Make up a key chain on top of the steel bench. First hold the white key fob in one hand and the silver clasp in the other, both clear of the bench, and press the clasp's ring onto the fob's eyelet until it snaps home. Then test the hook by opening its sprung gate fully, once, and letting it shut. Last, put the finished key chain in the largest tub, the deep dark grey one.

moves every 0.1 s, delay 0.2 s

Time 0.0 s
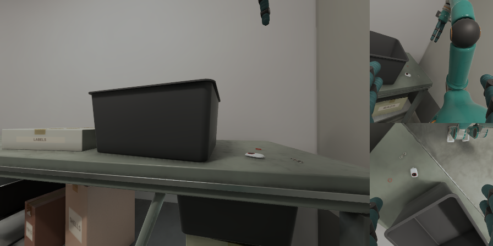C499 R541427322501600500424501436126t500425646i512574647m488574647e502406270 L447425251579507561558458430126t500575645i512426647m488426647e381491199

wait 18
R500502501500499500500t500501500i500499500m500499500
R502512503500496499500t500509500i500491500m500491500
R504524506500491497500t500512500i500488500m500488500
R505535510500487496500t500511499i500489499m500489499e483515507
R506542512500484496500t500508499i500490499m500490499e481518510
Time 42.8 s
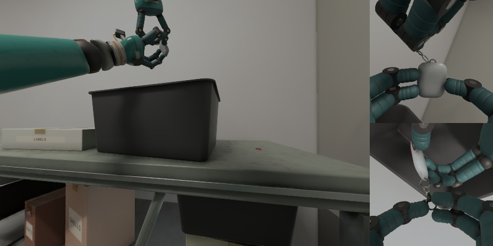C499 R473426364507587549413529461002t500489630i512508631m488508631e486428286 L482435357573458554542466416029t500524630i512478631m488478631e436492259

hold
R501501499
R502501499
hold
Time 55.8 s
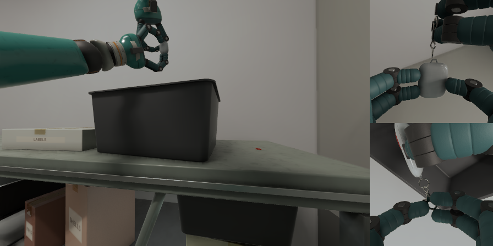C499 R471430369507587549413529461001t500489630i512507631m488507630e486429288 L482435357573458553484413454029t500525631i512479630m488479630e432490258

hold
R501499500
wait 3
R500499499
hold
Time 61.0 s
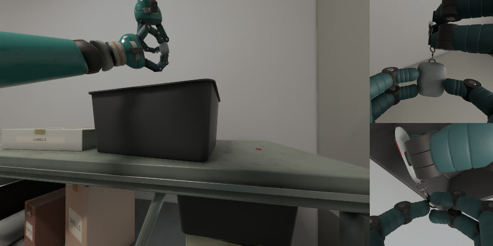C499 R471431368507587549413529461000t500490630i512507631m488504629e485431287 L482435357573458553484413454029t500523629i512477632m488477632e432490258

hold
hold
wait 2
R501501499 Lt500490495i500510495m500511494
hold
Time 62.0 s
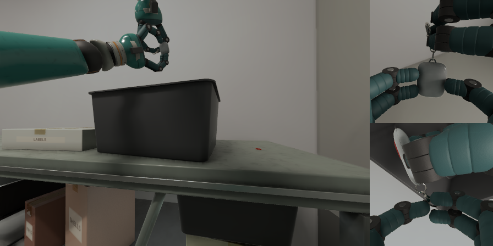C499 R472431368507587549413529461000t500490630i512507631m488505629e484431286 L482435357573458553484413454029t500524629i512478632m488478632e432490258

R501499498
R501499498
Rm500499500
Rt500505497i500496499
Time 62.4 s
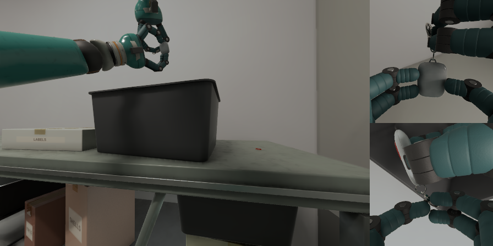C499 R472431367507587549413529461000t500490629i512507631m488504629e484431286 L483435357573458553484413453029t500524629i512478632m488478632e432490258

Ri500496498m500498499
Rt500506496i500495498
hold
Ri500494497m500498499
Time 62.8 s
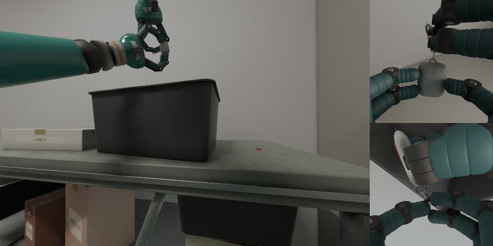C499 R472431367507587549413529461000t500490630i512507631m488503629e484431286 L483435357573458553484413453029t500524629i512478632m488478632e432490258

Rt500507495
R501499499
hold
R502499499
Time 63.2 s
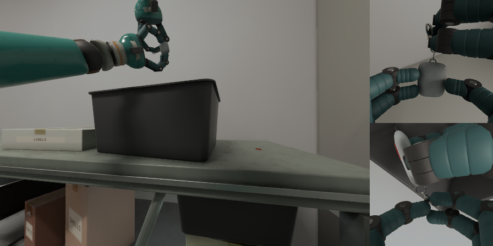C499 R472431367507587549413529461000t500491630i512507631m488501628e484431286 L483435357573458553484413453029t500524629i512478632m488478632e432490258

R502499498
hold
R501499499
hold
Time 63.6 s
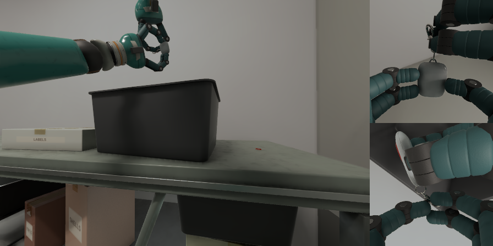C499 R472431367507587549413529461000t500491630i512507631m488501628e484431285 L483435357574458553484413453029t500524629i512478631m488478631e432490258

hold
Rt500508495i500493497m500498500
R502499499t500512491i500489494m500495497
Rt500513490i500488493m500494496
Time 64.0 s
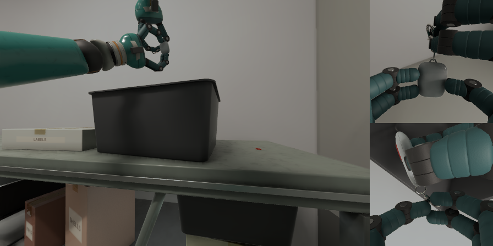C499 R472431367507587549413529461000t500491630i512507631m488501628e484431285 L483435357574458553484413453029t500524630i512478631m488478631e432490258

R502499498t500514490i500486493m500493496
hold
R501499499t500514489
hold
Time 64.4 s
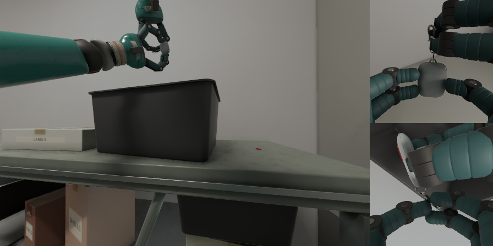C499 R473431367507587549413529461000t500492630i512506630m488500628e484431285 L483435357574458553484413453029t500524630i512478631m488478631e432490258

hold
hold
R501500500
R502500499
hold
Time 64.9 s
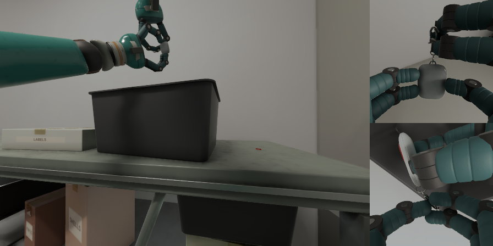C499 R473431366507587549413529461000t500491631i512505630m488499629e484431285 L482435357573458553484413453029t500524630i512478631m488478631e432490258

hold
Rt500513490i500491497m500495497
R500499500t500513489m500495496 Lt500490496m500512494
hold
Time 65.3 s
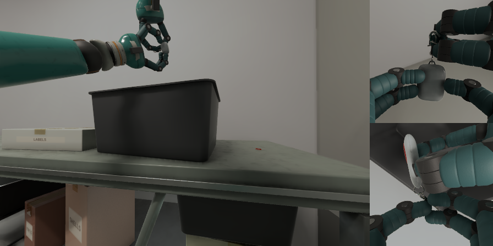C499 R473431366507587549413529461000t500492631i512504630m488499629e483431285 L482435357573458553484413453025t500523629i512486628m488477632e432490258

Rt500514489i500491496m500494496
Rt500515487i500490495m500493495
hold
R499499499
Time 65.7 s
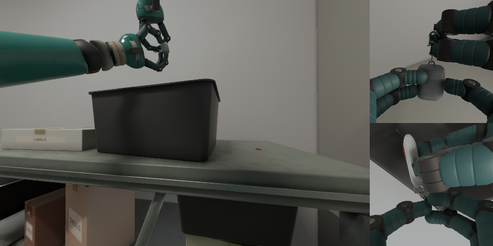C499 R473431366507587549413529461000t500492631i512504630m488499629e483431285 L482435357573458553484413453024t500523630i512487627m488477632e432490258

R499498498
hold
R500498498
hold
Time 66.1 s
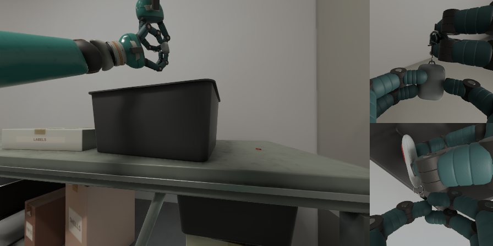C499 R473430366507587549413529461000t500492631i512504630m488499629e483431285 L482434357573458553484413453024t500523630i512487627m488477632e432490258

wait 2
Rt500513488i500493497m500495496
Rt500512490i500494498m500496497
Rt500511491i500495499m500497498
Rt500510491m500498498
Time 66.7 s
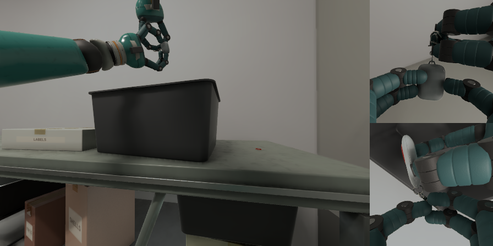C499 R473430366507587549413529461000t500492631i512504630m488499629e483431284 L482434357573458553484413453024t500523630i512487627m488477632e432490258

Ri500496499
Rt500509492
Ri500497500m500498499
hold
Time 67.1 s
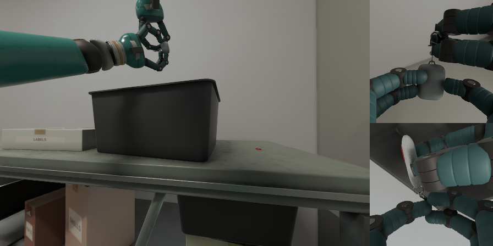C499 R473430366507587549413529461000t500492631i512504630m488500629e483431284 L482434357573458553484413453024t500523630i512487627m488477632e432490258

Rm500499499
hold
hold
hold
hold
Ri500498500
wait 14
Ri500498501
Lt500491496m500513493
hold
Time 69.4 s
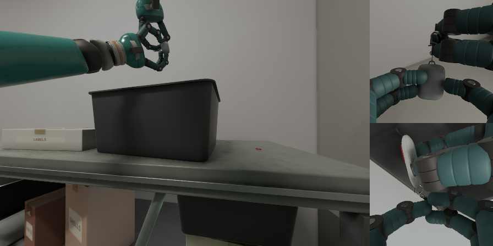C499 R473430366507587549413529461000t500492631i512504630m488500629e483431284 L482434357573458553484413453024t500523630i512487627m488477632e432490258

hold
Rt500507493
Rt500507494
Ri500499501m500500499
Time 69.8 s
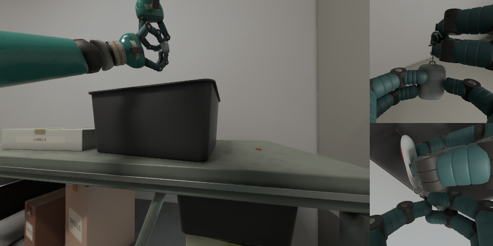C499 R473430366507587549413529461000t500492631i512504631m488500629e483431284 L482434357573458553484413453024t500523630i512487627m488477631e432490258

Rt500506494
Rm500500499
Rm500499500
hold
hold
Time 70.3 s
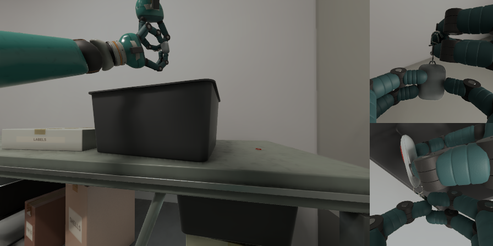C499 R473430366507587549413529461000t500492631i512504631m488501629e483431284 L482434357573458553484413453024t500523631i512487627m488477631e432490258

R499500499m500500501
R499500498
Rt500506495
hold
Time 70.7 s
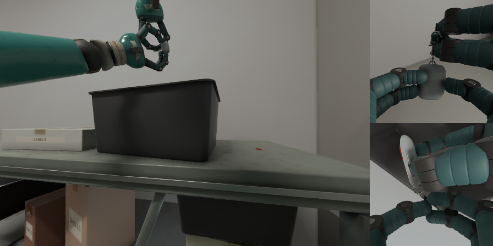C499 R473430366507587549413529461000t500492631i512504631m488500629e483431284 L482435357573458553484413453024t500523631i512487627m488477631e432490258

L500501501499500500500
hold
Lm500512495
hold
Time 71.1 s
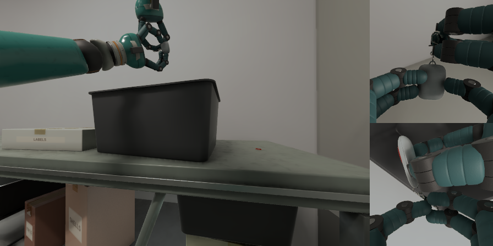C499 R473430365507587549413529461000t500491631i512504631m488500630e483431284 L483435357573458553484413454024t500523631i512487627m488478631e432490258

hold
R500500498
hold
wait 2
R500500499
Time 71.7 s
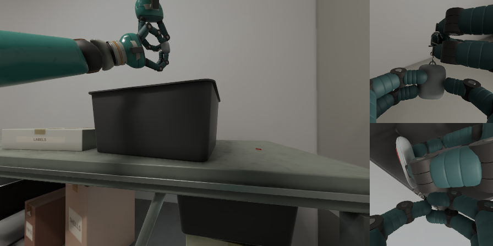C499 R473431365507587549413529461000t500492631i512504631m488501630e483431284 L483435357574458553484413454024t500523631i512487627m488477631e432490258

R500501499
hold
hold
hold
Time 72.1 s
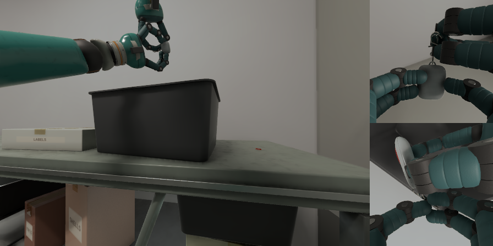C499 R473431365507587549413529461000t500492631i512504631m488501630e483432284 L483435357574458553484413454024t500523631i512487627m488477631e432490258

Rt500505495m500500499 Lt500489494m500511495
Ri500499500
hold
hold
R500501499t500504496m500501500
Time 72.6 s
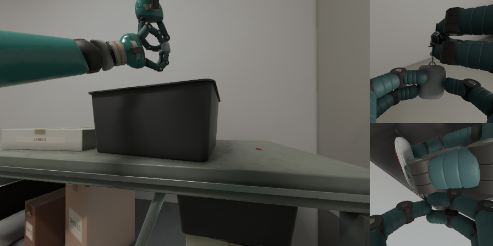C499 R473431365507587549413529461000t500491631i512504631m488501629e483432284 L483435357574458553484413454024t500523630i512487627m488477631e432490258

hold
Rt500503497m500501501
Ri500499500 Lt500490495i500502500m500511497
Lt500496499i500504500m500505500
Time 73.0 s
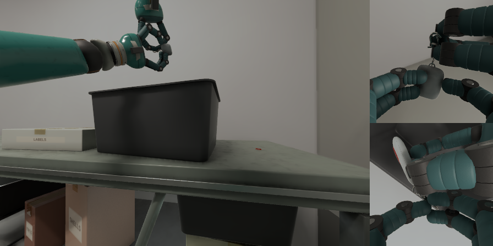C499 R473431365507587549413529461000t500491631i512504631m488502629e482432283 L483435357573458554484413454015t500517627i512487627m488483628e432490258

Lt500497500i500504500m500504501
Lt500497500i500504500m500504500
Lt500500504i500501503m500501503
Lt500499504i500501503m500501503
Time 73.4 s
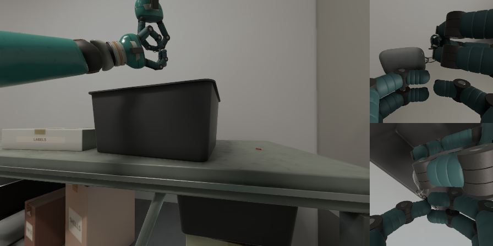C499 R473431365507587549413529461000t500491631i512504631m488502630e482432283 L482435357573458554484413454003t500511625i512491627m488491627e432490258

Lt500498504i500502503m500502503
Lt500496501i500504501m500504501
Lt500496500i500504500m500504500
Lt500497498i500503498m500503498
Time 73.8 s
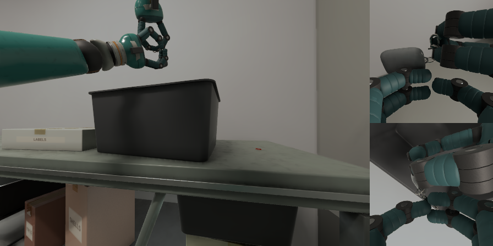C499 R473431365507587549413529461000t500491631i512504631m488502630e482432283 L482435357573458554484413454000t500509630i512492631m488493631e432490258

Lt500494496i500505497m500505497
Lt500491494i500507496m500507496
Rm500501501 Lt500494497i500505498m500505498
Lt500499500i500501500m500501500
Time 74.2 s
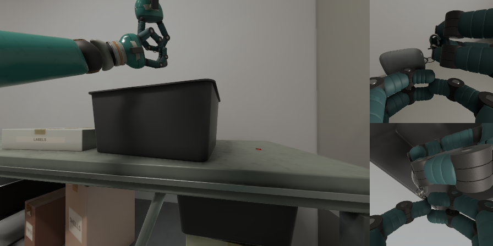C499 R473431365507587549413529461000t500491631i512504631m488502630e482432283 L482435357573458554484413454000t500505628i512496629m488496629e432490258

Rt500504496 Lt500501501i500500501m500500501
Rt500507494i500497499m500498499 Lt500504501i500497501m500497501
Rt500510492i500494498m500496498 Lt500509502i500491501m500491501
Rt500511491i500493497m500495497 Lt500511501i500489500m500489500
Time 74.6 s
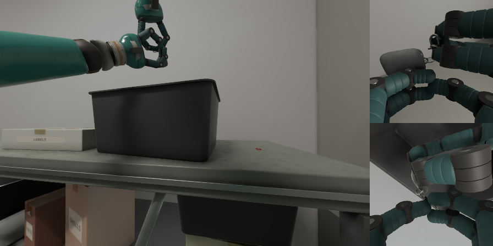C499 R473431365507587549413529461000t500491631i512504631m488502630e482432283 L482435357573458554484413454000t500505629i512496630m488496630e432490258

Rm500495497 Lt500509500i500490500m500490500
hold
hold
Lt500501500
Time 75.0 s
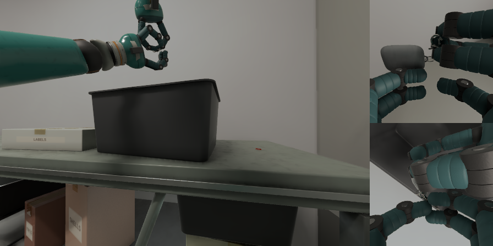C499 R473431365507587549413529461000t500492630i512504631m488500629e482432283 L482435357573458554484413454013t500516630i512486630m488486630e432490258

L499500499t500503500i500497500m500497500
L498501498
L496503498t500503500i500496500m500497500
L495504498t500504500i500496500m500496500
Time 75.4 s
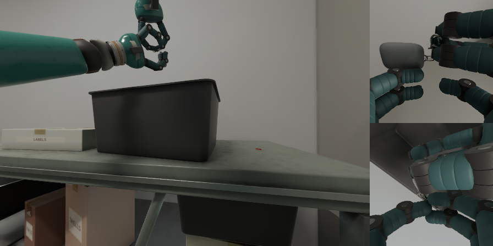C499 R473431365507587549413529461000t500492630i512504631m488500629e482432283 L482435357573458554484413454019t500519629i512483630m488483631e432490258

L494504497
hold
hold
hold
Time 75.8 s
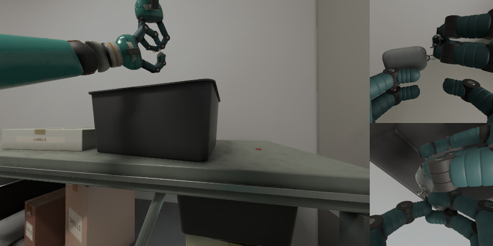C499 R473431365507587549413529461000t500492630i512504631m488500629e482432283 L480436356573458554484413454027t500522629i512479631m488479631e431492257

hold
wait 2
R498500500500498502500 L495503499503497502500t500506501i500494500m500494500
R496500500499496504500 L490505497506494505500
R493500499498493506500 L485506497508491508500i500495500
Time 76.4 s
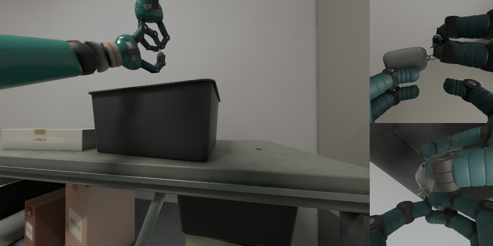C499 R473431365507587549413529461000t500492630i512504631m488500629e482432283 L480436356573458554484413454027t500523629i512478631m488478631e430492257

R491499499497492507500 L485505497510490510500t500502500
R491500499497491507500 L485505498511489511500
R491500499497491507500 L486503498511489512500
R491500499497491508500 L486502498511490512500
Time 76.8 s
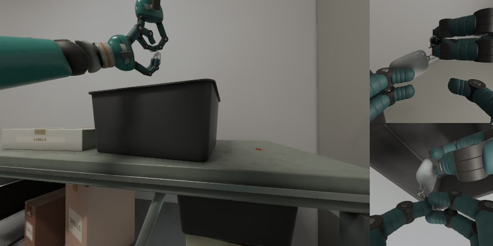C499 R470431365496588547415521452000t500492630i512504631m488500629e483430283 L475439355571460557499418443039t500529630i512473631m488473631e427495254

R491499499497492508500 L487502499511490513500
R491500499496492508500 L488502499511491513500
R490500499496491508500t500511491i500494498 L488501499511491513500
R490500500497491508500 L488501500510492514500
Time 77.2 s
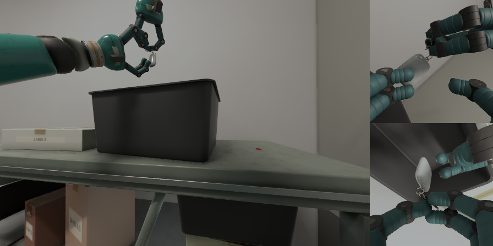C499 R466431364480589542420510441000t500492630i512504631m488500629e485428283 L469440354569462562523431432040t500529630i512472631m488472631e423497252

R491500499497491508500 L488501500510492515500
R491500499497491508500 L488500500510492515500
R491500499497492507500 L489501500509493515500
R491500500497492507500 L489500501509494516500
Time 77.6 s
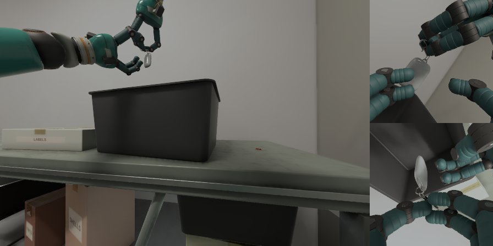C499 R461431364465587533428498431000t500492630i512504631m488500629e487425285 L463441354569466565545449426040t500529630i512472631m488472631e420496251

R491500500497491508500 L488500501509494516500
R490500499497491508500 L488500501508494516500
R490500499497491508500 L489500501508494517500
R490500499497491508500 L489500501508495517500
